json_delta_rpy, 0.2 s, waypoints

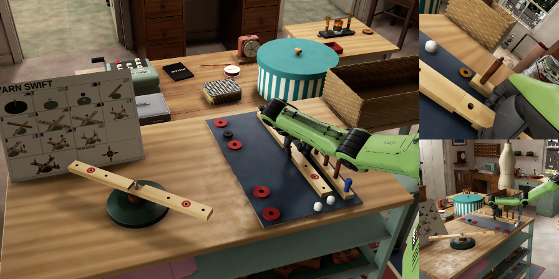R 406 -614 25, -1 1 -100, -76 -65 0, 30, tips 15 25 124, 24 70 126, 5 70 126, -10 40 61. Base. Camera 284 558 947, 27 -75 -60, -94 -35 1

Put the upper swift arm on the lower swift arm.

{"arm": {"position": {"x": 0.2, "y": -0.1, "z": 0.0}, "rotation": {"roll": 0.0, "pitch": 0.1, "yaw": -0.1}, "grip": 0.16, "thumb": {"thumb_x": 4.0, "thumb_y": 35.3, "thumb_z": -14.1}, "index": {"index_x": -2.1, "index_y": -18.4, "index_z": -5.2}, "middle": {"middle_x": -0.1, "middle_y": -18.4, "middle_z": -7.1}, "ring": {"ring_x": 0.0, "ring_y": 0.0, "ring_z": -3.0}}}
